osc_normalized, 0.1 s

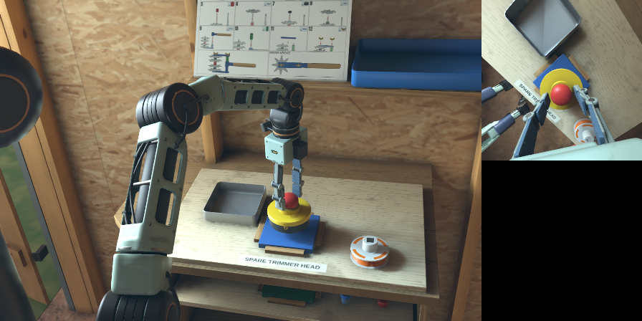R 625 45 142, 0 0 -100, 99 -17 0, 58. Camera -363 -487 940, 71 48 -52, 52 -85 -8

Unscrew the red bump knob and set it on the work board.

[0.000, 0.000, 0.000, 0.001, -0.001, -0.333, 0.15]
